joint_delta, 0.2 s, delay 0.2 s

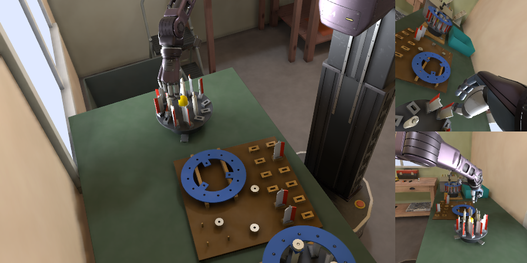R joints 87 61 -108 88 103 -34 -22, 539 -272 1069, 0 0 -100, 77 63 0, 15, tips 13 25 105, 20 53 106, 6 53 106, -8 34 55, -18 33 50. Torso joints 848. Base. Camera 1031 491 1853, -40 -55 -73, -75 66 -9

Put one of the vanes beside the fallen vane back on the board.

R501500499501498500502499t500500499i500500500m500500500r500500500l500500500 B497488512
